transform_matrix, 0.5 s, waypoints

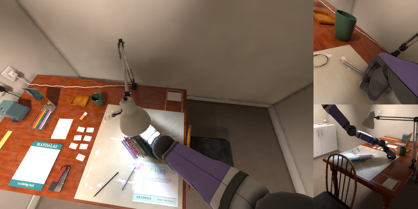R 521 -408 -1, 19 8 -98, 40 -92 1, 0, tips 18 38 104, 20 54 103, 6 33 77, -8 29 70, -17 30 61. Base. Camera 209 -63 841, 7 -46 -89, -99 -14 0
matrix: 0.895 0.401 0.194 0.521 0.394 -0.916 0.075 -0.408 0.208 0.009 -0.978 -0.001; gripper: 0.000; thumb: 0.018 0.038 0.104; index: 0.020 0.054 0.103; middle: 0.006 0.033 0.077; ring: -0.008 0.029 0.070; little: -0.017 0.030 0.061
base: 0.000 0.000 0.000

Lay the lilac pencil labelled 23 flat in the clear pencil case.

matrix: 0.813 0.565 0.138 0.484 0.544 -0.823 0.161 -0.433 0.204 -0.056 -0.977 0.042; thumb: 0.018 0.040 0.103; index: 0.020 0.052 0.102; middle: 0.007 0.034 0.076; ring: -0.008 0.029 0.068; little: -0.017 0.031 0.063
